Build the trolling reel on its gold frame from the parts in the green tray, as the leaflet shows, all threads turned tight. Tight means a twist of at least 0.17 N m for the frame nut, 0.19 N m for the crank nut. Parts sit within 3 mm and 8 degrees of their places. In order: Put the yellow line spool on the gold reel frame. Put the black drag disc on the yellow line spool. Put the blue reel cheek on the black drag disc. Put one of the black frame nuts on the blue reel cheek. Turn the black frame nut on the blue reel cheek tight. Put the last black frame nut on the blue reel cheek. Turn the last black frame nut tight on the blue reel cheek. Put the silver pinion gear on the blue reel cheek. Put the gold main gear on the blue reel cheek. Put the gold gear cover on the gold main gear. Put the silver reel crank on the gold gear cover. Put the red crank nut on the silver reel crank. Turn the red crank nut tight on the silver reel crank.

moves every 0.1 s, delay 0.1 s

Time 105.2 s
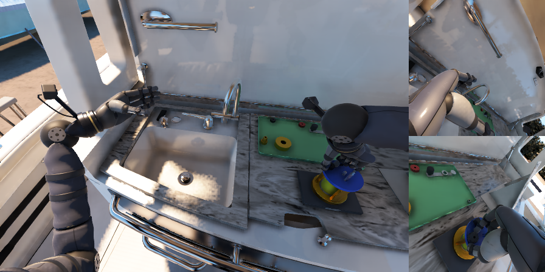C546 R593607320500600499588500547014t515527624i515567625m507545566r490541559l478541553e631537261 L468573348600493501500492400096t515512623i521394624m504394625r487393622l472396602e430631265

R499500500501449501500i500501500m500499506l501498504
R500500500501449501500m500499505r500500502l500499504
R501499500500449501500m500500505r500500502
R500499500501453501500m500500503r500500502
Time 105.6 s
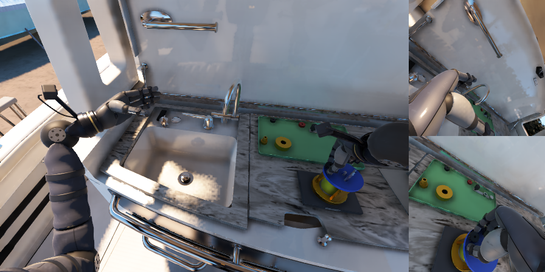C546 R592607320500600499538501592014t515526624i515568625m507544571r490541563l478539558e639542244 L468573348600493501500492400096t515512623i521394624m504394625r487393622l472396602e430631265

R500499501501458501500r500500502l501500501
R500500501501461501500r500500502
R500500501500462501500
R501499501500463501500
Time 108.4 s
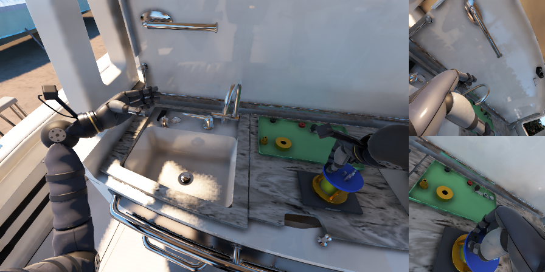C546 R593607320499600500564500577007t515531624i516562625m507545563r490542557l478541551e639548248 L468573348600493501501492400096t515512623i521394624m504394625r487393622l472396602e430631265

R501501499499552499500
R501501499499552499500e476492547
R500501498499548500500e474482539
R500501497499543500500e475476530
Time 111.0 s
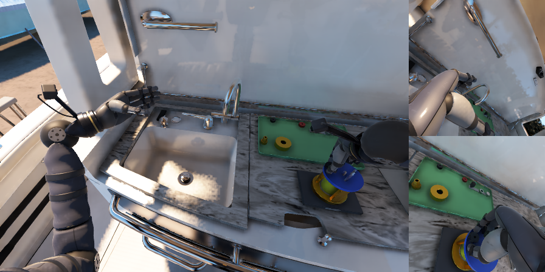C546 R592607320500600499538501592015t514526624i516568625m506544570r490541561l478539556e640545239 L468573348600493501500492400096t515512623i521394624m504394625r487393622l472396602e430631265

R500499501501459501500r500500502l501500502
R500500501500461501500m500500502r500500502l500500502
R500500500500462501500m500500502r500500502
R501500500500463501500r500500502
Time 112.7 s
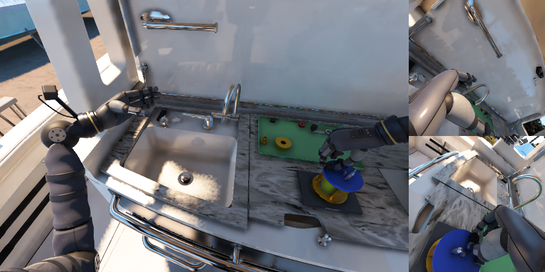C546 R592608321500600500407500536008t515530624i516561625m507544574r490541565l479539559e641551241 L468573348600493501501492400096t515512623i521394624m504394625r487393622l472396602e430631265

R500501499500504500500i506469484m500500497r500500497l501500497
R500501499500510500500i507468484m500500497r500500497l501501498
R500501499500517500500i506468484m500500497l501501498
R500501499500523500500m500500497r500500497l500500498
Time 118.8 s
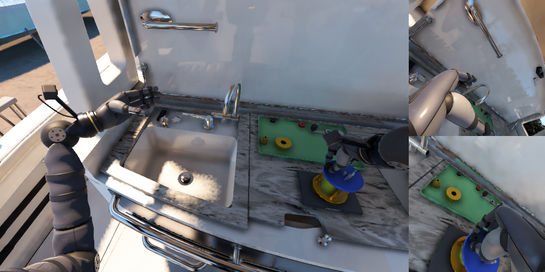C546 R592608321500600500531500595006t510532624i517561625m506545563r490543556l478542551e641550239 L468573348600493501501492400096t515512623i521394624m504394625r487393622l472396602e430631265

Rt509518494i502484494
Rt499500500i500499500
R501501499499499500500t500499500i500501500
R501501499499498500500t500498500i499503500
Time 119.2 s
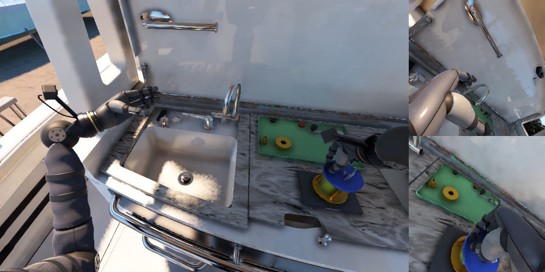C546 R592608321500600500536500593008t509531624i517562625m506545563r490543556l478542551e641550240 L468573348600493501501492400096t515512623i521394624m504394625r487393622l472396602e430631265

R501501499500498500500t501497500i499503500
Rt502494500i499505500m500499503r500499502l500499501
Rt505494500i499506500m500499506r500496504l501498505
Rt506495500i499506500r500499505l500499503
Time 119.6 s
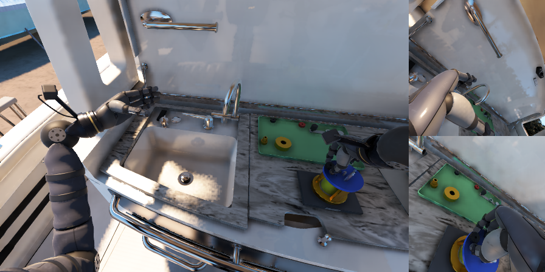C546 R592608320500600500533500594013t510527624i516566625m506544564r490542557l478541552e641550239 L468573349600493501501492400096t515512623i521394624m504394625r487393622l472396602e430631265

Rt506497500i498505500m500500506r500499503l501498505
Rt504499501i499501501m500500506r500500507l501499505
Rt501506500i500495500r500499505l501499504
Rt500515497i502486497m500500499r500500501l501500500
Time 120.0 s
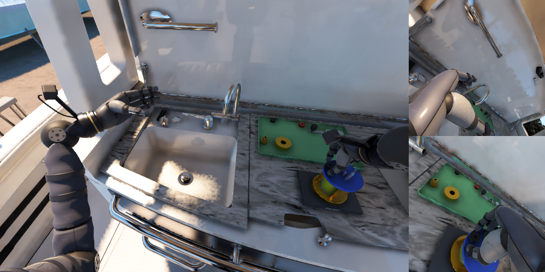C546 R593608320500600500533500594018t516524624i515571626m506543572r490540564l479539558e641550239 L468573348600493501501492400096t515512623i521394624m504394625r487393622l472396602e430631265

Rt501523493i503477493m500500497r500500497l500500497
R500497500t499495501i499503501m500500502r500500501l500500501
R500490500t499492502m500500502r500500502l500500502
R500478501t498491502i499506501m500500502r500500502l500500502
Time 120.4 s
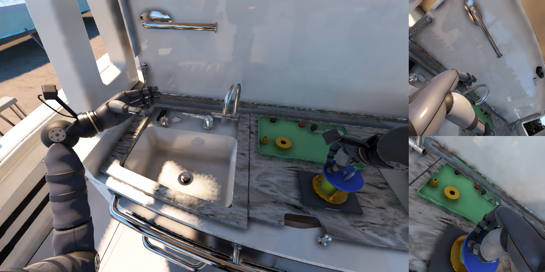C546 R592608320500600500533500594008t516531623i515564625m507543571r490540563l479539557e641550239 L468573348600493501501492400096t515512623i521394624m504394625r487393622l472396602e430631265

R499468500t499496501i500502500m500500501r500500501l500500501
R497469510499497499500e496486510
R493480529499491497500t500501500e491483527
R490494542499483494500
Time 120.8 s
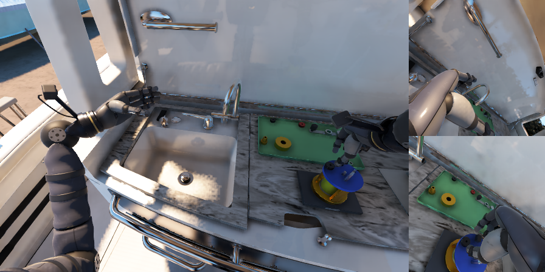C546 R592596322500600500532500595018t515523625i515569626m507543574r490540566l478539560e640547240 L468573349600493501501492400096t515512623i521394624m504394625r487393622l472396602e430631265

R489506542499476492500
R490512538500473491500
R491513535501472491500
R491513534502471491500
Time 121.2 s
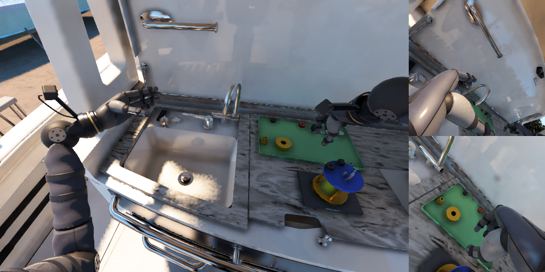C546 R588597342513599500494500600017t515524625i515569626m507543574r490540566l478539560e635544257 L468574348600493501501492400096t515512623i521394624m504394625r487393622l472396602e430631265

R491513535503471491500e488499523
R491514535504472491500
R491513535505472491500
R491514533506471492500
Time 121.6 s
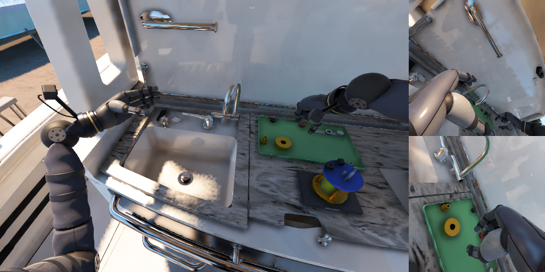C546 R585602356524597510457501590017t515524625i515569626m507543574r490540566l478539560e631543265 L468573348600493501501492400096t515512623i521394624m504394625r487393622l472396602e430631265

R492514533507471493500
R493515533508471494500
R494516533508471494500
R495518532509472495500
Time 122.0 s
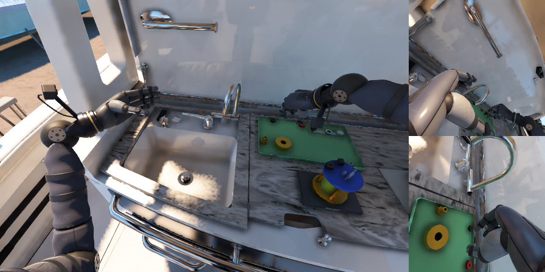C546 R581608372525592530423500564017t515524625i515569626m507543574r490540566l478539560e625548274 L468573348600493501501492400096t515512623i521394624m504394625r487393622l472396602e430631265

R495521532509474496500
R497523529508478497500
R499525524506484498500
R500523518504491499500
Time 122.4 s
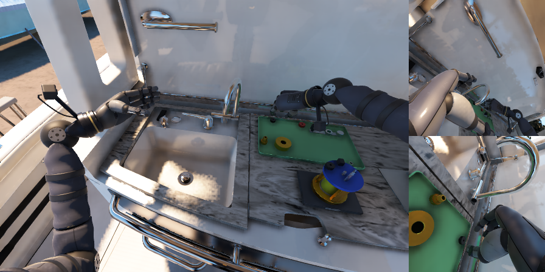C546 R578618388514585550404500527017t515524625i515569626m507543574r490540566l478539560e614565285 L468573348600493501501492400096t515512623i521394624m504394625r487393622l472396602e430631265

R500517510502496500500
R501509504
R501504501
hold
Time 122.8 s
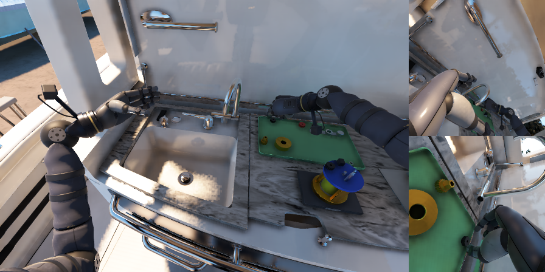C546 R579624392511584553402499522017t515524625i515569626m507543574r490540566l478539560e610570287 L468573348600493501501492400096t515512623i521394624m504394625r487393622l472396602e430631265

hold
hold
R500504503500499499500
R501509507
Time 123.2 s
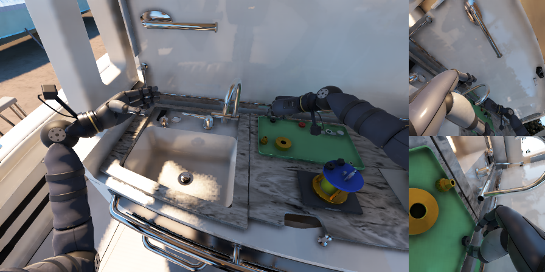C546 R579624392512584553402500522017t515524625i515569626m507543574r490540566l478539560e610570288 L468573348600493501501492400096t515512623i521394624m504394625r487393622l472396602e430631265

R501514509
R501515510
R501512509
R501509506
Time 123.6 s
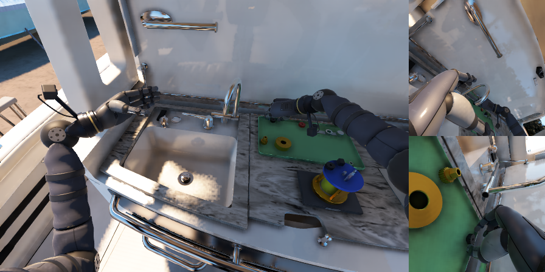C546 R579631397511584553402500521017t515524625i515569626m507543574r490540566l478539560e602574292 L468573348600493501501492400096t515512623i521394624m504394625r487393622l472396602e430631265

R501504503
hold
hold
Rt500506500i500495500
R500500500t500507500
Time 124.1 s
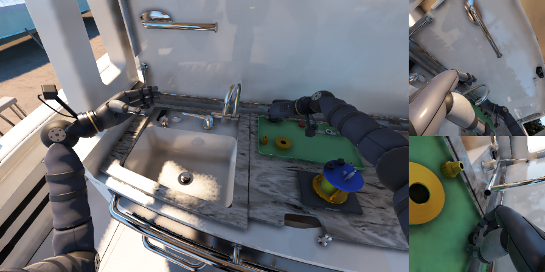C546 R579632397512584553402500521017t515524625i515569626m507543574r490540566l478539560e600575293 L468573348600493501501492400096t515512623i521394624m504394625r487393622l472396602e430631265

Rt500507500i500494500
Rt500507499i500494500
Rt500503499i500497499
Rt501507498i501493498m500500499r500500499l501500499
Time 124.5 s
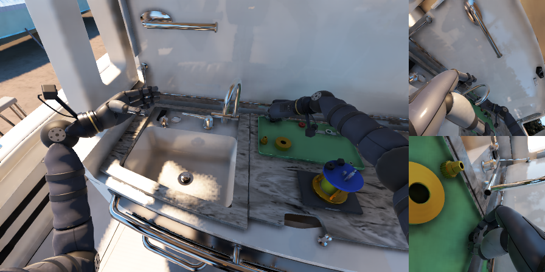C546 R580632398512584553402500521008t514531625i515564626m507543574r490540566l478539560e600575293 L468573348600493501501492400096t515512623i521394624m504394625r487393622l472396602e430631265

Rt501510497i501490497m500500497r500500497l501500497
Ri501491497
Rt501510497m500500497r500500497l501500497
Rm500500497r500500497l501500497
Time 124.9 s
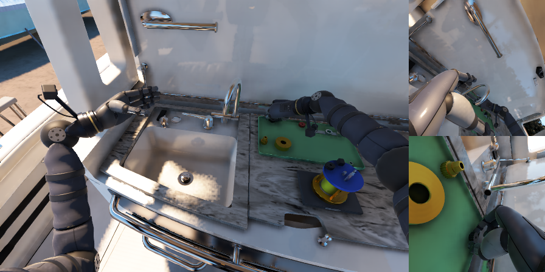C546 R580632398512584553402500521007t515531625i515563625m507543571r490540563l479539557e600575293 L468573348600493501501492400096t515512623i521394624m504394625r487393622l472396602e430631265

Rm500500497
R500499500m500500497r500500497l500500498
R500493500m500500497l500500498e503492500
R500483499m500500497r500501497l500500498
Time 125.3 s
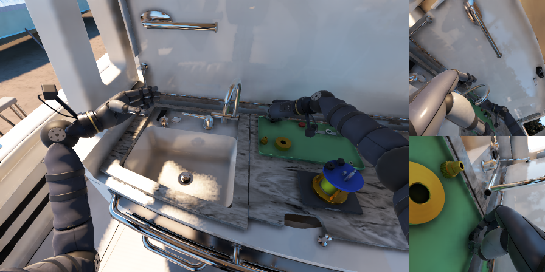C546 R579632398512584553402500521007t515532624i515563625m507544568r490540560l479539554e600575293 L468573348600493501501492400096t515512623i521394624m504394625r487393622l472396602e430631265

R502470497
R503461492500501500500m500500497l500501499
R508457478500502500500
R514459463500502500500m500501498r499501499l500501499
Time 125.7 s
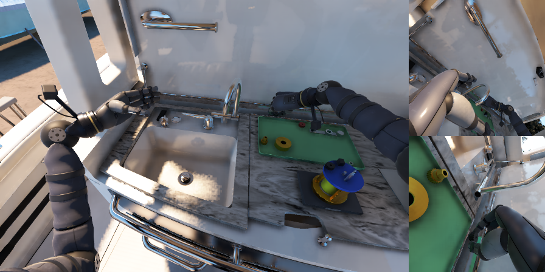C546 R580618395512584553402501522007t515532624i515563625m507544564r490541557l479540552e611565287 L468573348600493501500492400096t515512623i521394624m504394625r487393622l472396602e430631265

R519468451500503500500e549476454
R521479443500504501500e546478449
R522486440499504501500r500501499l500501499
R522489440499503501500
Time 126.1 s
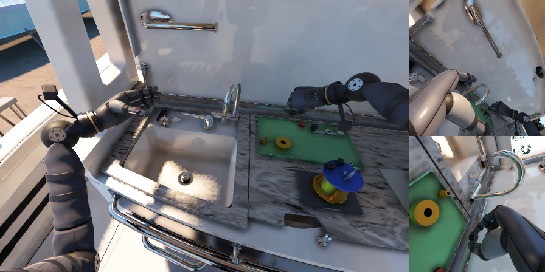C546 R587606376515583553404501526007t515532624i515563625m507544563r490541557l478540552e627557271 L468573348600493501500492400096t515512623i521394624m504394625r487393622l472396602e430631265

R522490441500503501500
R522490441500503501500
R522489440499503500500
R522490441499503500500
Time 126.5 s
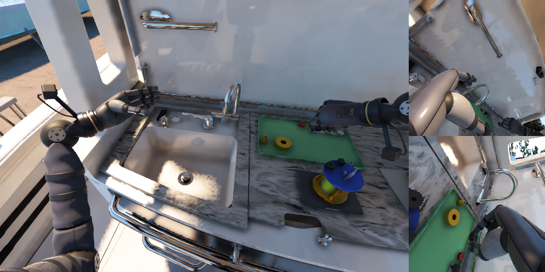C546 R598600346517583553405499532007t515532624i515563625m507545563r490542556l478541551e641555238 L468573348600493501500492400096t515512623i521394624m504394625r487393622l472396602e430631265

R520493446499503500500
R518497452499503500500
R515503461
R512508472
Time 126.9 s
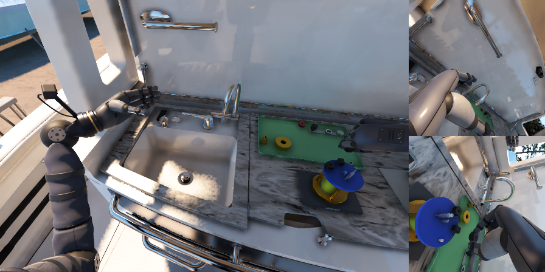C546 R607598323520583552407500536007t515532624i515563625m507545563r490542556l478541551e642555214 L468573349600493501500492400096t515512623i521394624m504394625r487393622l472396602e430631265

R507511484
R504512493
R501507498
hold
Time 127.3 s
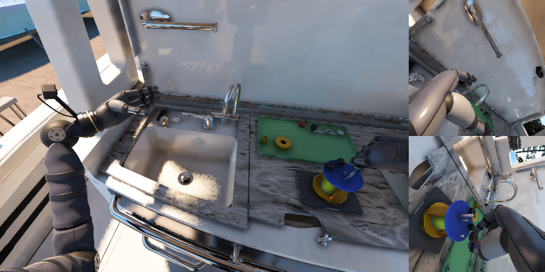C546 R609602317520584551407500536007t515532624i515563625m507545563r490542556l478541551e641555209 L468573349600493501501492400096t515512623i521394624m504394625r487393622l472396602e430631265

R500500500
hold
R500501500
R500504500501500501500
R500506499502501501500
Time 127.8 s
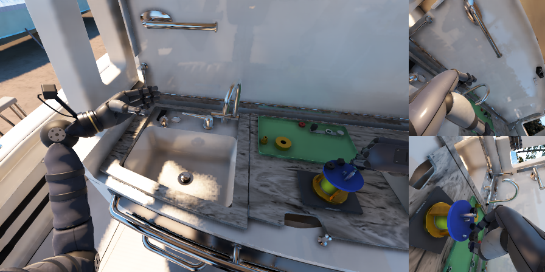C546 R609603316520584551407500536007t515532624i515563625m507545563r490542556l478541551e641555209 L468573348600493501501492400096t515512623i521394624m504394625r487393622l472396602e430631265

R500507499
R500506499
R500505500
R500505500
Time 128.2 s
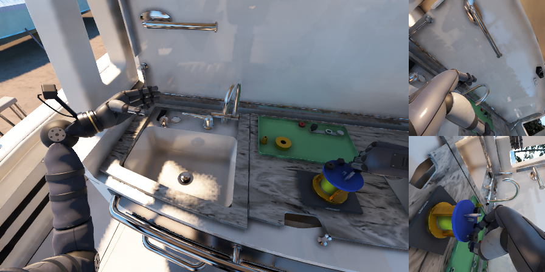C546 R609606316519583552407498537007t515532624i515563625m507545563r490542556l478541551e641555208 L468573348600493501501492400096t515512623i521394624m504394625r487393622l472396602e430631265

R500503500
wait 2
Rt501504499i501495499
Rt500499500i500499500
Rt500498500i500501500
Rt500497500i500503500
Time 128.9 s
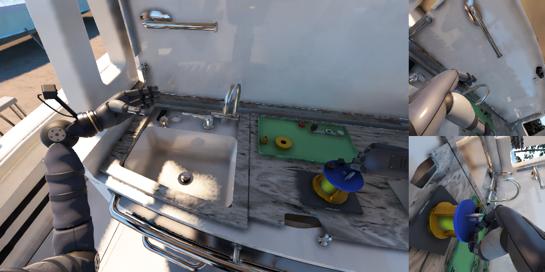C546 R609607316519583552407498537009t514531624i515565626m507545563r490542556l478541551e641555208 L468573348600493501501492400096t515512623i521394624m504394625r487393622l472396602e430631265

Rt500497500i500503500
hold
Rt500497500i500500499m500499503r500499502l500499501
Ri500499500m500500506r500499504l500499503
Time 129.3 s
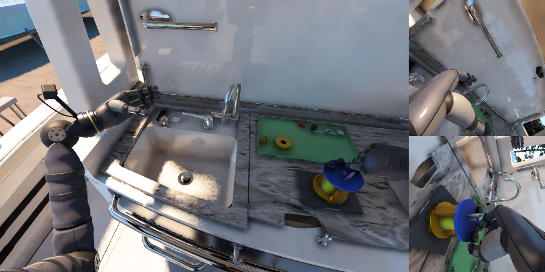C546 R609607316519583552407498537014t514527624i515568625m507544564r490542556l478541551e641555208 L468573348600493501501492400096t515512623i521394624m504394625r487393622l472396602e430631265

R500500501497498500500t501499500m499500506l501497504
R500499502492496502500i500500501m499500506r500499506l501499505
R501499503487495503500m500500505
R501499503484493504500m500499504r500500504l501500503
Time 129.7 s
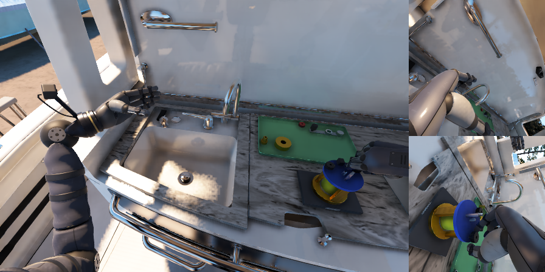C546 R609607316516587546406500533014t515526624i515568626m506544571r490540562l479539556e642555211 L468573349600493501501492400096t515512623i521394624m504394625r487393622l472396602e430631265

R501498503483491505500i500500499m500500502r500500502l500500502
R500498503483491505500m500500502r500500502l500500502
R500499504483492504500e499495536 Le500499500
R500500504482492503500r500500501
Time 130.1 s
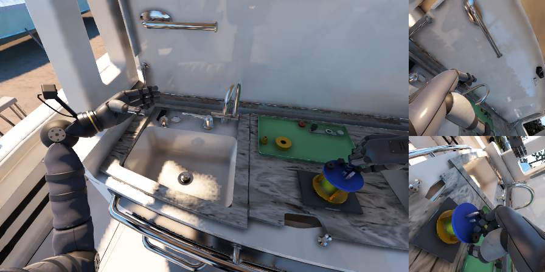C546 R609607317503598520402499519014t515526624i515567625m507543574r490540565l479539559e642555229 L468573348600493501501492400096t515512623i521394624m504394625r487393622l472396602e430631265

R500499504484492502500t500505500i500496500
R500501502487493501500i500497500
R500500501491496500500t500505500i500496500
Rt500499500i500496500
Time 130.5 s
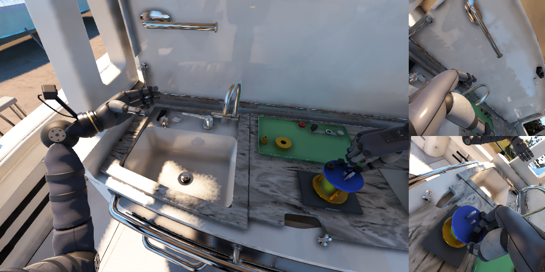C546 R609607317500600500400500509010t515530625i515565625m507543575r490540566l479539559e641554241 L468573348600493501501492400096t515512623i521394624m504394625r487393622l472396602e430631265

hold
Rt500505499i500498499m500500499
Rt501511497i501493497m500500497r500500498l500500498
R500500500500505500500t501516496i502488496r500500497l501500497
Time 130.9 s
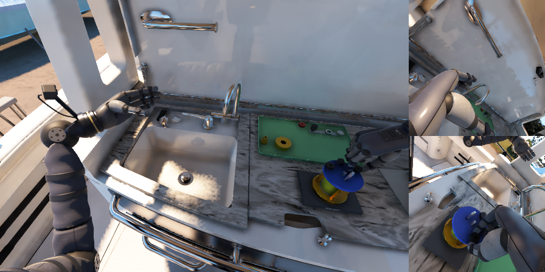C546 R609607317500600500400500509009t515530624i515563625m507544574r490540566l479539559e641554241 L468573348600493501501492400096t515512623i521394624m504394625r487393622l472396602e430631265

R500500500500514500500m500500497
R500500500500527500500m500500497r500500497l501501497
R500500500500540500500m500500497r500500497
R500500500501546500500t502513496m500500497l500500498
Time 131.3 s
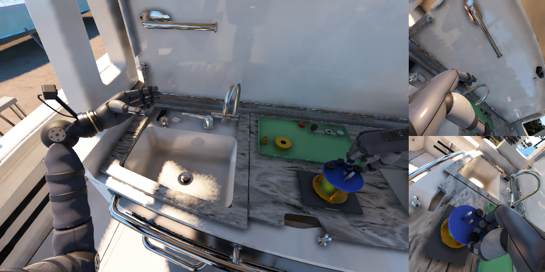C546 R609607317500600499408501539007t515531624i516563625m507544570r490540562l479540555e642554236 L468573348600493501500492400096t515512623i521394624m504394625r487393622l472396602e430631265

R500500500501545500500i502488496m500500497r500500497l500500498
R500500500500543500500
R500500500500541500500m500500497r500501497l500501498
R500500500500539500500
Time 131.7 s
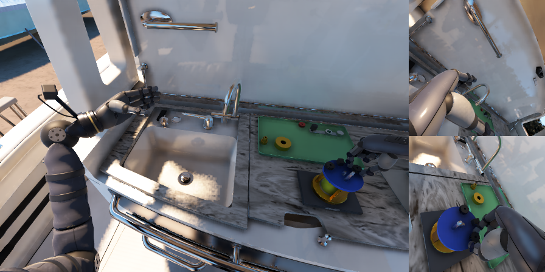C546 R609607317500600499460501591007t515531624i516563625m507544566r490540558l479540553e643555220 L468573348600493501500492400096t515512623i521394624m504394625r487393622l472396602e430631265

R500500500500539500500m500500497
R500500500500540500500m500501498r499501499l500501499
R500500500500541500500
R500500500500545499500
